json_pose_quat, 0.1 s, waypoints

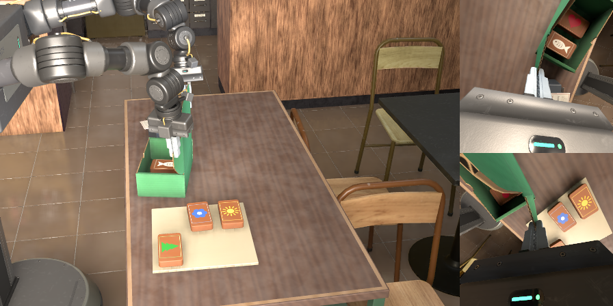R 620 -252 1041, 6 13 -99, 94 -34 2, 2. L 641 54 1039, 8 -33 -94, -98 -19 -2, 2. Base. Camera 742 -1604 1824, 2 86 -50, 100 -2 0
{"right": {"position": [0.620, -0.252, 1.041], "rotation": [0.034, -0.817, -0.572, -0.062], "gripper": 0.002}, "left": {"position": [0.641, 0.054, 1.039], "rotation": [0.104, 0.760, -0.626, 0.139], "gripper": 0.002}, "base": [0.000, 0.000, 0.000]}

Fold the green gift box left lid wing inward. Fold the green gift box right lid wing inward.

{"right": {"position": [0.611, -0.247, 1.041], "rotation": [0.026, -0.861, -0.502, -0.070], "gripper": 0.003}, "left": {"position": [0.631, 0.049, 1.039], "rotation": [0.092, 0.805, -0.565, 0.155], "gripper": 0.003}, "base": [0.001, 0.000, 0.001]}
